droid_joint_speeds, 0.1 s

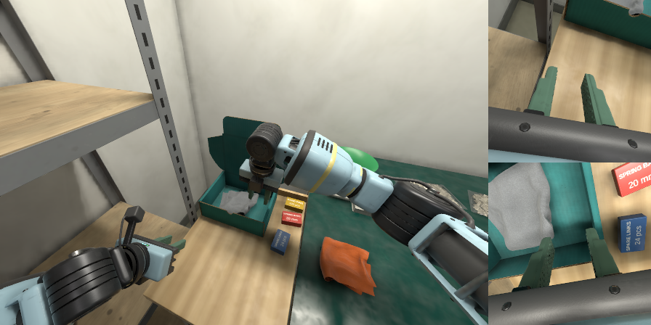R joints 103 21 -67 84 67 -101 89, 587 -108 115, 9 0 -100, -54 -84 -5, 39. L joints 67 43 -51 136 28 -80 45, 480 129 100, 65 -30 -70, -42 -91 0, 30. Torso joints 359. Base. Head -8 36. Camera 217 -12 525, 80 -11 -59, -14 -99 0

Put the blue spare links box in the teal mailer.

[0.08, 0.32, -0.22, 0.66, 0.09, -0.05, 0.46, 0.61, 0.02, -0.01, 0.01, 0.01, 0.01, -0.03, 0.00, 0.73, -0.007, 0.000, 0.000, 0.00, 0.00, 0.00]
